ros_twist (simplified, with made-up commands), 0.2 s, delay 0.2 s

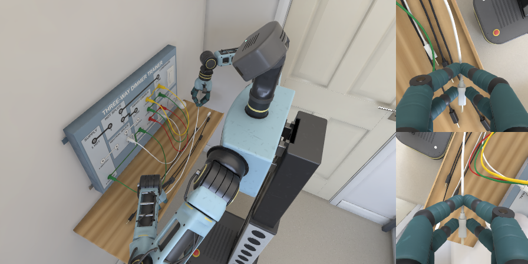R 360 -298 244, 7 17 -98, 89 44 14, 0, tips 19 -4 131, 19 8 132, -19 13 131, -19 -11 131. L 319 174 73, 9 -22 -97, -89 42 -18, 0, tips 19 3 132, 19 -7 132, -19 -12 130, -19 11 130. Base. Camera 2 545 1016, 26 -62 -74, -90 -43 5

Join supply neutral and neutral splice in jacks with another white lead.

right_twist: {linear: {x: 0.020, y: 0.187, z: 0.138}, angular: {x: 0.12, y: -0.14, z: 0.53}}
right_gripper: {position: 0.000}
right_thumb: {thumb_x: 0.000, thumb_y: 0.000, thumb_z: 0.000}
right_index: {index_x: 0.000, index_y: 0.005, index_z: -0.002}
right_middle: {middle_x: 0.000, middle_y: 0.000, middle_z: 0.000}
right_ring: {ring_x: 0.000, ring_y: 0.000, ring_z: 0.000}
left_twist: {linear: {x: 0.051, y: 0.015, z: 0.075}, angular: {x: -0.14, y: -0.17, z: -0.49}}
left_gripper: {position: 0.000}
left_thumb: {thumb_x: 0.000, thumb_y: 0.000, thumb_z: 0.000}
left_index: {index_x: 0.000, index_y: 0.000, index_z: 0.000}
left_middle: {middle_x: 0.000, middle_y: 0.000, middle_z: 0.000}
left_ring: {ring_x: 0.000, ring_y: 0.000, ring_z: 0.000}
cmd_vel: {linear: {x: 0.000, y: 0.000}, angular: {z: 0.00}}
